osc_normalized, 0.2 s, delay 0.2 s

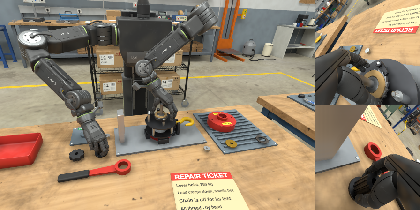R 518 -246 20, 0 0 -100, 86 50 0, 29, tips 13 18 105, 20 60 106, 5 60 105, -8 34 55, -18 33 50. L 466 7 111, 1 -1 -100, -62 -79 1, 75, tips 12 8 104, 19 -80 106, 5 -79 106, -8 -35 49, -18 -34 45. Base. Camera 1068 -187 508, -84 24 -49, 25 97 4

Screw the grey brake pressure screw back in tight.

[0.003, 0.002, 0.175, 0.000, 0.000, 0.000, 0.68, 0.000, 0.000, 0.000, -0.001, -0.006, 0.000, 0.000, 0.000, 0.000, 0.000, 0.000, -0.009, 0.003, 0.000, -0.008, -0.001, 0.000, 0.090, 0.001, 0.001, -0.049, -1.00, 0.000, -0.006, -0.001, 0.007, 0.000, -0.005, 0.000, 0.000, 0.000, 0.000, 0.002, 0.007, 0.000, 0.000, 0.000, 0.000, 0.000, 0.000]
